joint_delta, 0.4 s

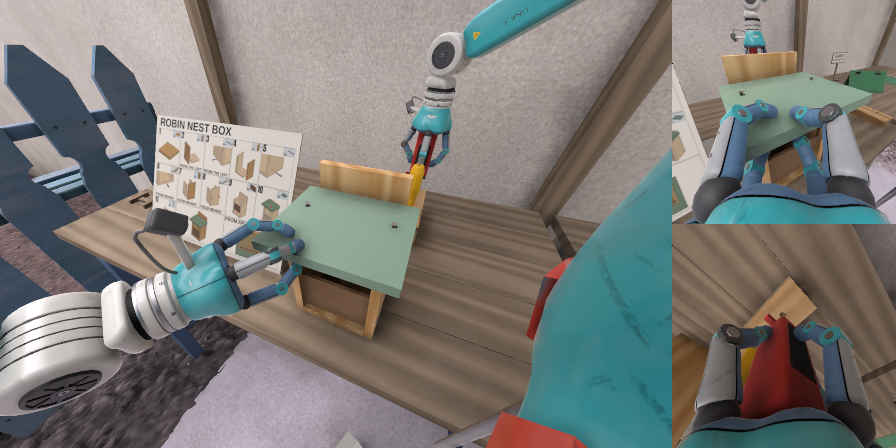R joints 55 88 -84 83 -79 57 -21, 402 -583 1024, 3 0 -100, -91 -42 -3, 34, tips 0 -24 122, 22 0 122, 0 23 122, -26 0 122. L joints 65 15 -107 78 -127 -37 -32, 334 -156 1046, -11 -99 -1, -71 7 71, 17, tips 0 18 121, 19 0 122, 0 -13 123, -13 0 122. Torso joints 642. Base. Head -42 38. Camera 141 -58 1248, 59 -53 -62, -67 -74 0

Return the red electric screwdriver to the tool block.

R486485497488496483498485t500539469i453499451m503452451r550499449 L497500501499500495501485t500464467i454500447m500544442r543500444 B500500500
